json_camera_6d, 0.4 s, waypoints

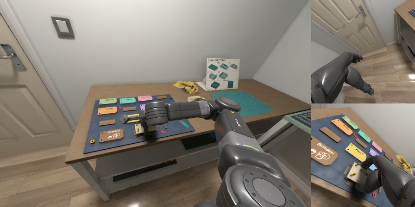R -59 120 530, -9 77 63, -27 -63 73, 53, tips 15 12 124, 24 80 125, 6 80 125, -10 43 56, -22 42 51. L -571 161 -6, -10 78 61, 60 54 -59, 96, tips 15 12 123, 21 -106 124, 4 -106 125, -13 -107 122, -28 -104 102. Base. Head -38 30. Camera 471, 11 -78 -61
{"right": {"position": [-0.059, 0.120, 0.530], "rotation": [-0.957, 0.106, -0.270, -0.275, -0.628, 0.728], "gripper": 0.053, "thumb": [0.015, 0.012, 0.124], "index": [0.024, 0.080, 0.125], "middle": [0.006, 0.080, 0.125], "ring": [-0.010, 0.043, 0.056], "little": [-0.022, 0.042, 0.051]}, "left": {"position": [-0.571, 0.161, -0.006], "rotation": [0.791, -0.309, 0.528, 0.603, 0.539, -0.588], "gripper": 0.096, "thumb": [0.015, 0.012, 0.123], "index": [0.021, -0.106, 0.124], "middle": [0.004, -0.106, 0.125], "ring": [-0.013, -0.107, 0.122], "little": [-0.028, -0.104, 0.102]}, "base": [0.000, 0.000, 0.000], "head": [-0.658, 0.527]}

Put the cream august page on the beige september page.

{"right": {"position": [-0.060, 0.129, 0.537], "rotation": [-0.957, 0.105, -0.269, -0.274, -0.628, 0.728], "gripper": 0.038, "thumb": [0.016, 0.030, 0.123], "index": [0.023, 0.070, 0.125], "middle": [0.006, 0.072, 0.123], "ring": [-0.010, 0.043, 0.056], "little": [-0.021, 0.041, 0.051]}, "left": {"position": [-0.571, 0.160, -0.007], "rotation": [0.791, -0.309, 0.528, 0.603, 0.540, -0.587], "gripper": 0.096, "thumb": [0.015, 0.012, 0.123], "index": [0.021, -0.106, 0.124], "middle": [0.004, -0.106, 0.125], "ring": [-0.013, -0.107, 0.122], "little": [-0.028, -0.104, 0.102]}, "base": [0.000, 0.000, 0.000], "head": [-0.657, 0.528]}
